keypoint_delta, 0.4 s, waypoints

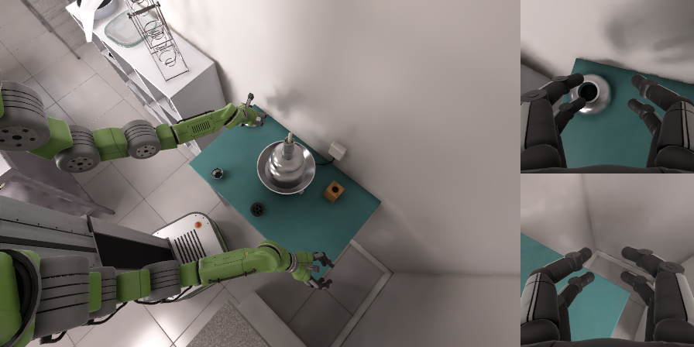R 189 957 -4, 80 57 -19, -23 0 -97, 36, tips 19 -26 146, 18 26 146, -18 26 147, -18 -26 147. L -61 970 662, 33 77 55, 86 0 -52, 59, tips 18 37 146, 18 -38 146, -18 -38 146, -18 38 146. Base. Camera 1065, -4 93 36, 100 4 0

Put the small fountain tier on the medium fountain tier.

R500499499500501505498501497t500500500i500500500m500500500r500500500 L473500526506500497498500503t500500500i500500500m500499500r500500500 B500500500
